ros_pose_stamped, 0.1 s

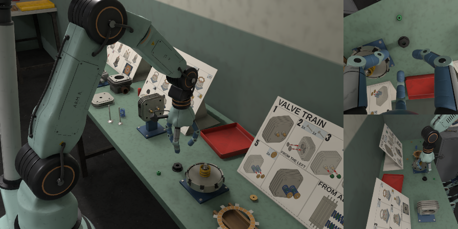R 407 78 118, 0 1 -100, 75 67 0, 53, tips 0 -35 147, 30 17 146, -30 17 146. Base. Camera -111 -691 769, 46 73 -50, 85 -53 1
pose: {position: {x: 0.4074, y: 0.0780, z: 0.1177}, orientation: {x: -0.409, y: -0.913, z: -0.002, w: 0.001}}
gripper: {position: 0.0533}
thumb: {thumb_x: 0.0000, thumb_y: -0.0348, thumb_z: 0.1468}
index: {index_x: 0.0299, index_y: 0.0171, index_z: 0.1463}
middle: {middle_x: -0.0301, middle_y: 0.0171, middle_z: 0.1463}
base: {forward: 0.0000, left: 0.0000, turn_left: 0.000}

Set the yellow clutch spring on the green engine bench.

pose: {position: {x: 0.4123, y: 0.0538, z: 0.1227}, orientation: {x: -0.479, y: -0.878, z: -0.002, w: 0.001}}
thumb: {thumb_x: 0.0000, thumb_y: -0.0349, thumb_z: 0.1467}
index: {index_x: 0.0300, index_y: 0.0172, index_z: 0.1462}
middle: {middle_x: -0.0302, middle_y: 0.0171, middle_z: 0.1462}
